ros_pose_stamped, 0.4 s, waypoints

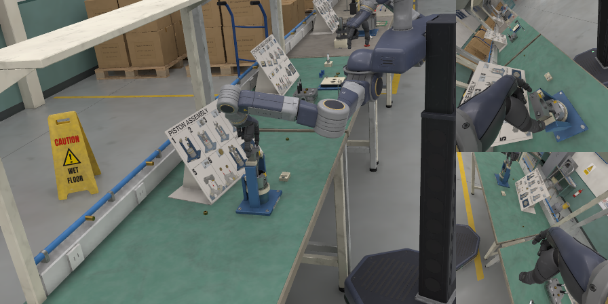R 342 -304 353, 0 0 -100, 50 87 0, 49, tips 15 3 125, 15 90 125, 6 44 74, -10 40 66, -22 39 60. L 331 520 209, 1 0 -100, -32 95 0, 50, tips 15 -2 125, 15 -91 126, 6 -43 74, -10 -41 65, -21 -40 58. Base. Camera -644 1756 874, 61 -69 -39, -78 -61 -13
right_pose: {position: {x: 0.3423, y: -0.3039, z: 0.3533}, orientation: {x: 0.257, y: 0.966, z: 0.000, w: 0.002}}
right_gripper: {position: 0.0486}
right_thumb: {thumb_x: 0.0149, thumb_y: 0.0034, thumb_z: 0.1245}
right_index: {index_x: 0.0149, index_y: 0.0904, index_z: 0.1254}
right_middle: {middle_x: 0.0064, middle_y: 0.0436, middle_z: 0.0740}
right_ring: {ring_x: -0.0101, ring_y: 0.0402, ring_z: 0.0659}
right_little: {little_x: -0.0217, little_y: 0.0392, little_z: 0.0597}
left_pose: {position: {x: 0.3311, y: 0.5202, z: 0.2086}, orientation: {x: -0.160, y: 0.987, z: -0.001, w: 0.005}}
left_gripper: {position: 0.0502}
left_thumb: {thumb_x: 0.0150, thumb_y: -0.0019, thumb_z: 0.1246}
left_index: {index_x: 0.0155, index_y: -0.0912, index_z: 0.1257}
left_middle: {middle_x: 0.0064, middle_y: -0.0430, middle_z: 0.0740}
left_ring: {ring_x: -0.0099, ring_y: -0.0409, ring_z: 0.0648}
left_little: {little_x: -0.0214, little_y: -0.0403, little_z: 0.0585}
base: {forward: 0.0000, left: 0.0000, turn_left: 0.000}

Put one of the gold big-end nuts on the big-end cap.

right_pose: {position: {x: 0.3423, y: -0.3042, z: 0.3532}, orientation: {x: 0.257, y: 0.966, z: 0.000, w: 0.002}}
right_gripper: {position: 0.0491}
right_thumb: {thumb_x: 0.0145, thumb_y: 0.0034, thumb_z: 0.1245}
right_index: {index_x: 0.0151, index_y: 0.0909, index_z: 0.1253}
right_middle: {middle_x: 0.0064, middle_y: 0.0438, middle_z: 0.0737}
right_ring: {ring_x: -0.0101, ring_y: 0.0396, ring_z: 0.0652}
right_little: {little_x: -0.0211, little_y: 0.0394, little_z: 0.0587}
left_pose: {position: {x: 0.3463, y: 0.5370, z: 0.2167}, orientation: {x: -0.256, y: 0.967, z: -0.001, w: 0.004}}
left_gripper: {position: 0.0511}
left_thumb: {thumb_x: 0.0150, thumb_y: -0.0015, thumb_z: 0.1245}
left_index: {index_x: 0.0155, index_y: -0.0914, index_z: 0.1257}
left_middle: {middle_x: 0.0064, middle_y: -0.0431, middle_z: 0.0742}
left_ring: {ring_x: -0.0099, ring_y: -0.0399, ring_z: 0.0658}
left_little: {little_x: -0.0209, little_y: -0.0392, little_z: 0.0591}
base: {forward: 0.0000, left: 0.0001, turn_left: 0.000}
